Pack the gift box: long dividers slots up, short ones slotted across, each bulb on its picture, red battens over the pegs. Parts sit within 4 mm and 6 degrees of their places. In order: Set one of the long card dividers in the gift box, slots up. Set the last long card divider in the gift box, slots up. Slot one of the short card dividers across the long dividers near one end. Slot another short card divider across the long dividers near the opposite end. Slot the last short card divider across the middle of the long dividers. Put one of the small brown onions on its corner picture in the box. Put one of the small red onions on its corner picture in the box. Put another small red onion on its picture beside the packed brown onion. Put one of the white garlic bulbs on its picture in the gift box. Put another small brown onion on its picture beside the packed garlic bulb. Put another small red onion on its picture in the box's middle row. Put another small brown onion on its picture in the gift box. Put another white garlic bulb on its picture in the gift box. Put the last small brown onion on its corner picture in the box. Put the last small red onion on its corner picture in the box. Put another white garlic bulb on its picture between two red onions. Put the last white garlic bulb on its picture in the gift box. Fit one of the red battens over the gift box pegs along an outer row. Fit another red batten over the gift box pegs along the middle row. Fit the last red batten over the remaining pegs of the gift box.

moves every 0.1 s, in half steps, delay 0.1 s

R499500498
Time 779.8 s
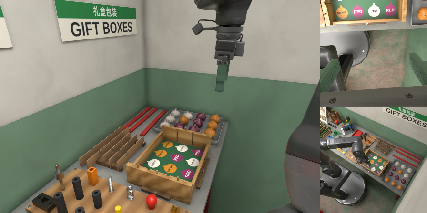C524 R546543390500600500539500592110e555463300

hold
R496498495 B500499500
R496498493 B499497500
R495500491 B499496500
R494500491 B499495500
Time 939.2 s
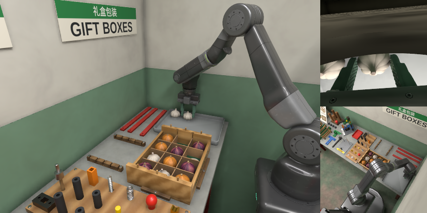C524 R538618490500600500591500458051e569498427

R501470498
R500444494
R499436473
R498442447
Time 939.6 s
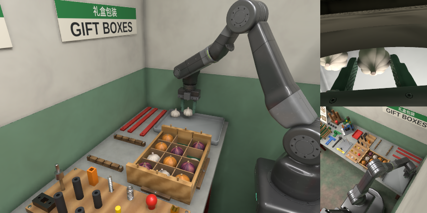C524 R538610489500600501591500458051e572495425

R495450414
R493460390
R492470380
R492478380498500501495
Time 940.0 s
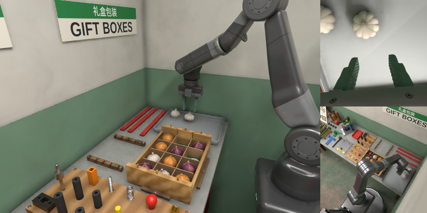C524 R537601469500600501591500458047e577486410

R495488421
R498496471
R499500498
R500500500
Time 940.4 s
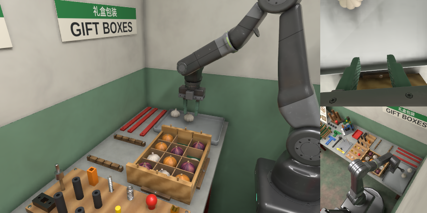C524 R536599456500600500591500458042e581482400

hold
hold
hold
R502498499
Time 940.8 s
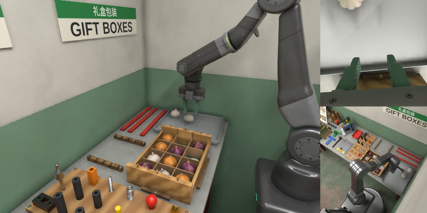C524 R536599456500600500591500458042e581482400

hold
hold
R505510532500500500521
R508520566
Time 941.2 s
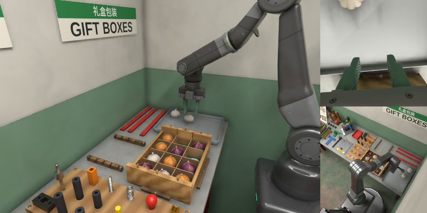C524 R536599456500600500591500458042e581482400

R511532594
R514536604
R514536589
R509530564
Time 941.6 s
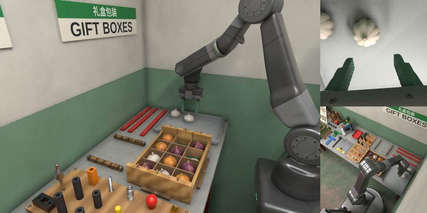C524 R538606477500600500591499458063e576488414

R505518532
hold
R501498498
hold
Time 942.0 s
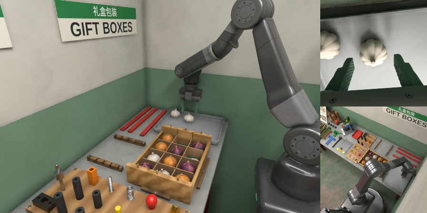C524 R539610484500600500591500458063e573492421

R501502498
R499516496
R498532494
R499540496
